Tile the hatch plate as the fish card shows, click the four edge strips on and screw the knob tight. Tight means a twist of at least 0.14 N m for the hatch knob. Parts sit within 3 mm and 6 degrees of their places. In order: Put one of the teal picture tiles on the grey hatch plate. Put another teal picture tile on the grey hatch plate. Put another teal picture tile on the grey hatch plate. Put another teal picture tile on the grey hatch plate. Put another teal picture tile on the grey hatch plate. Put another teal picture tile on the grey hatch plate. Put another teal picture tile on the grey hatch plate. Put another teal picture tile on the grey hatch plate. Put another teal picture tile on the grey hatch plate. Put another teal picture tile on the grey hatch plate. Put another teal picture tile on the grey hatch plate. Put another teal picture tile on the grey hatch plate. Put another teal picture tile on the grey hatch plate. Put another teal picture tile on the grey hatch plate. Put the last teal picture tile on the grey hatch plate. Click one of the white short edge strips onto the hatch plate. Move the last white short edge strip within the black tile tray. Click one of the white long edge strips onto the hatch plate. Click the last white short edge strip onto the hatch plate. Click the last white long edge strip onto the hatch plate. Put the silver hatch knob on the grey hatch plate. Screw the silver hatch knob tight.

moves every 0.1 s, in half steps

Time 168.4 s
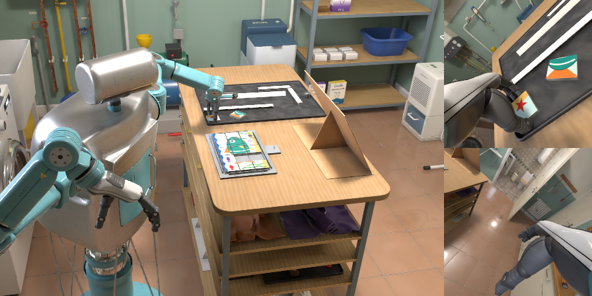C531 R450672458500600500600500504096t515488623i521606624m504606625e378675447 L492758747500600500524500403055t516488624i524418625m506418625e432682707

L498506501
L498502501t500490499i499506500m500505500
L498494501t500489499i500505500m500505500
L500486500
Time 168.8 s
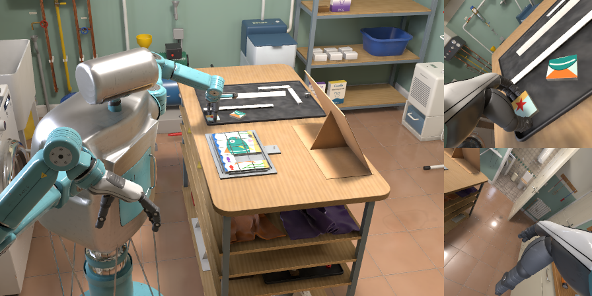C531 R450672458500600500600500504096t515488623i521606624m504606625e378675447 L492757747500600499524500403050t515485624i524420625m506419625e431682707

L503476498500502500500e492500499
L516468485503514500500e492498499
L533464468504528502500e494494499
L555470444504546499500
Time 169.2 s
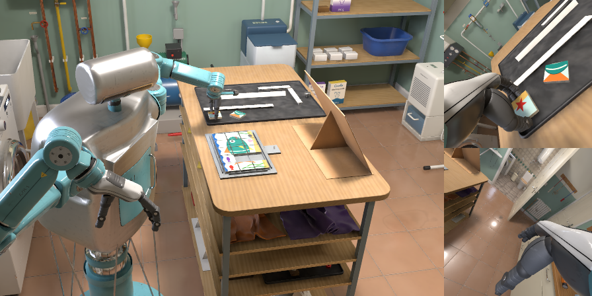C531 R450672458500600500600500504096t515488623i521606624m504606625e378675447 L495751744499600501514501401050t515485624i524420625m506419625e430682707

L571478421504560499500
L577486407504566499500
L578490401504568499500
L573494397502566499500e520502503
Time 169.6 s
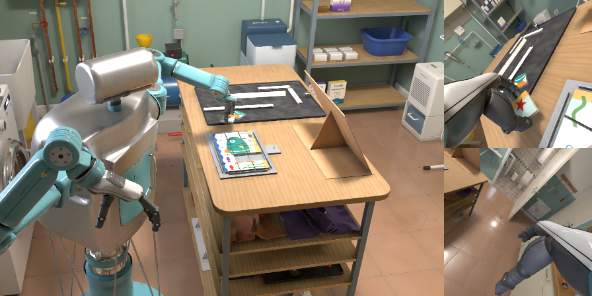C531 R450672458500600500600500504096t515488623i521606624m504606625e378675447 L511748726501600505469505405050t515485624i524420625m506419625e432679707

L568496394502562499500e527506502
L564498392502560496500e530504503
L559500388502560496500e534504502
L552502386500558497500t502490499i499506500m500506499
